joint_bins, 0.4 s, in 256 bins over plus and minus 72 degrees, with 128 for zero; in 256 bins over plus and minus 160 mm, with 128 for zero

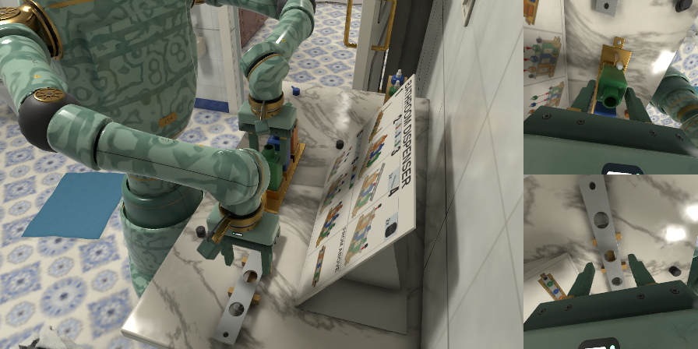R joints 93 21 -101 53 -113 93 -107, 623 -206 66, 1 -1 -100, -93 -36 0, 60. L joints 93 11 -91 82 119 -107 36, 500 10 114, 1 1 -100, -93 -36 -1, 53. Torso joints 330. Base. Camera 925 -487 638, -50 55 -66, 76 64 -4

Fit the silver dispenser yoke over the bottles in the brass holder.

122 125 128 121 128 122 128 140 145 141 129 136 150 118 137 123 128 128 128 128
